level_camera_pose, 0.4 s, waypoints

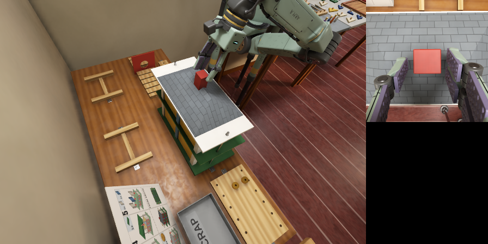R 102 376 443, -32 93 -18, -47 1 88, 50. Base. Camera 771, 6 84 54, 100 -7 0
R525594361468593482453501588050 B500500500

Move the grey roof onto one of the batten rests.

R523603360467593482453501588050
